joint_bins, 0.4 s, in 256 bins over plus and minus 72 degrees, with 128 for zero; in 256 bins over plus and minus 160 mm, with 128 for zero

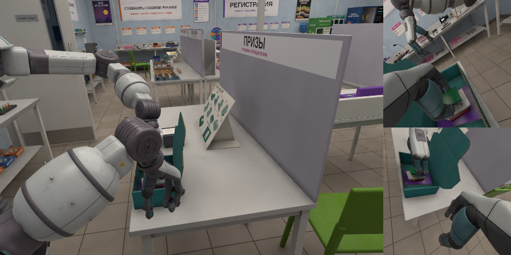R joints 52 44 -21 104 59 -92 -12, 674 -321 928, -19 -16 -97, 74 63 -25, 50, tips 21 23 153, 30 93 155, 6 93 155. L joints 103 35 -105 99 96 -36 -28, 654 -27 862, 2 0 -100, -10 100 0, 40, tips 22 -27 153, 30 -87 154, 6 -87 155. Torso joints 494. Base. Camera 690 -870 1400, 14 91 -39, 99 -17 -3

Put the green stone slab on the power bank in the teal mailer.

128 128 128 127 128 128 128 108 128 128 128 128 128 128 128 128 128 125 126 128 124 129 129 125 53 128 128 128 128 128 128 128 128 128 128 128 128 128
